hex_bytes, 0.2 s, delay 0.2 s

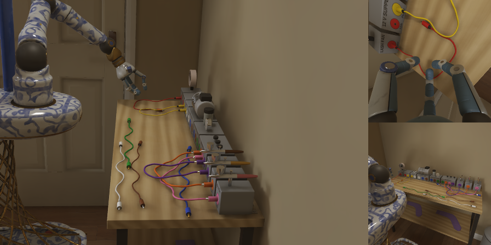R -175 590 1957, 59 81 -4, -81 59 5, 23, tips 0 -32 147, 12 7 147, -11 6 147. Base. Camera 660, 2 35 94, 100 -6 0

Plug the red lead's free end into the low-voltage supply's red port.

92B7AD8DA9177F2809D67800800800800800800800800800800800800
